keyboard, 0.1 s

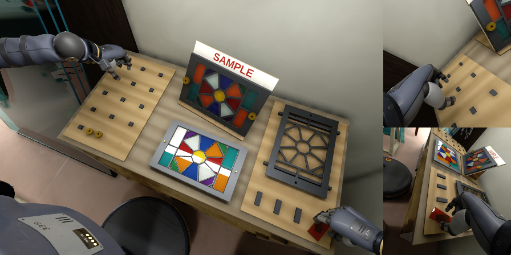R 364 663 -13, 0 100 0, -66 0 75, 17, tips 15 25 124, 15 69 125, 7 44 74, -10 40 66, -21 39 60. L -268 595 505, 0 100 0, -57 0 -82, 25, tips 15 -19 124, 15 -75 126, 6 -43 74, -10 -40 66, -21 -39 59. Base. Camera 708, -2 91 42, 100 3 0

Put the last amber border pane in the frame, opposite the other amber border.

R> f4 z7 thumb 0 -3 0 index 0 3 0
